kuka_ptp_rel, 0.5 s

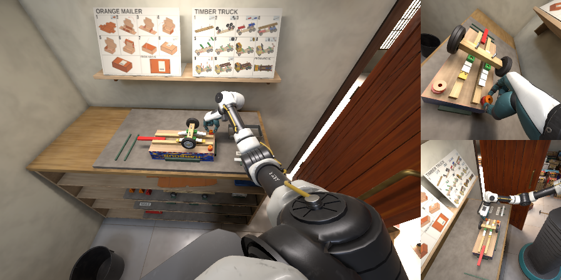R joints 40 28 67 50 -85 -48, 580 -383 122, 0 0 -100, 76 65 0, 9, tips 15 30 124, 15 64 125, 7 45 66, -10 42 59, -21 40 53. Torso joints 445. Base. Head -33 46. Camera 61 -49 689, 59 -37 -72, -54 -84 0

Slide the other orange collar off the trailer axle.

PTP_REL {A1 0.12, A2 -0.05, A3 -0.45, A4 -0.04, A5 0.20, A6 -0.29}
GRIP(0.0)
